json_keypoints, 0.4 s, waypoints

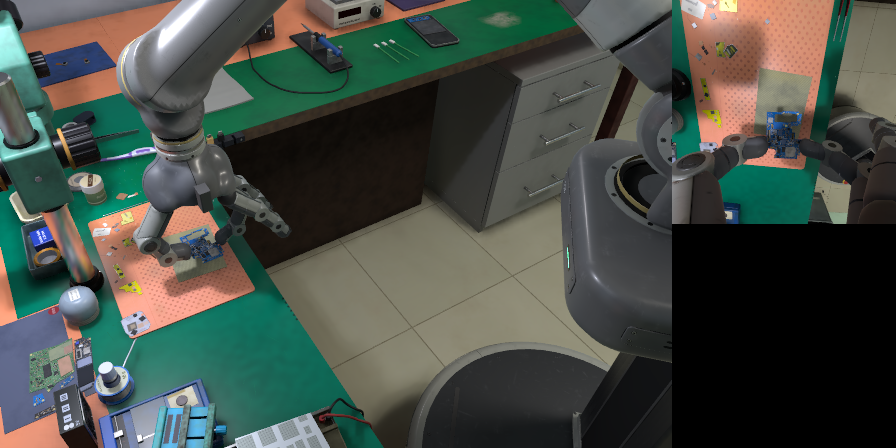R 635 76 42, 0 0 -100, -69 -72 0, 37, tips 0 -31 158, 30 113 166, 0 29 160, -30 113 166. Camera 314 578 635, 18 -70 -69, -97 -25 1
{"arm": {"points": [635.4, 75.3, 161.9, 654.8, 96.0, 41.9, 615.7, 55.1, 41.9], "thumb": [0.0, -31.2, 157.9], "index": [30.3, 113.0, 165.7], "middle": [0.0, 28.8, 160.2], "ring": [-30.3, 112.9, 165.9]}}

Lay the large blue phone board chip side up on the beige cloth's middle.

{"arm": {"points": [659.2, 64.3, 156.8, 673.9, 79.5, 36.9, 645.2, 49.4, 36.8], "thumb": [0.0, -29.6, 157.8], "index": [30.3, 113.1, 165.6], "middle": [0.0, 25.6, 158.9], "ring": [-30.3, 113.0, 165.8]}}
